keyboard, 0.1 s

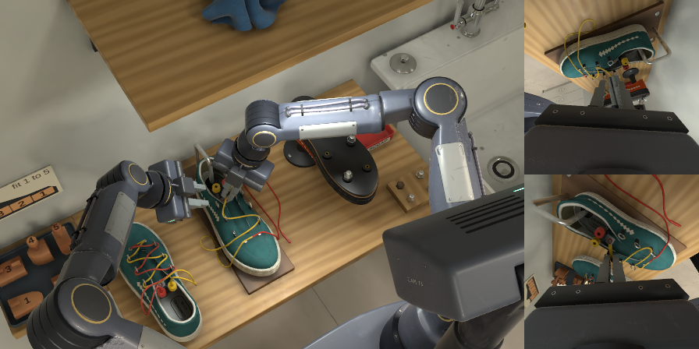R -61 1196 699, -31 94 -10, 88 25 -42, 4. L -117 1150 663, 51 78 36, -21 -29 93, 22. Base. Camera 2135, 0 85 53, 100 -1 0

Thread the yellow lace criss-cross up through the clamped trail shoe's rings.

R> a2 f4 w1 e6 l4 x4 L> a5 r3 s3 k4 q6 l2
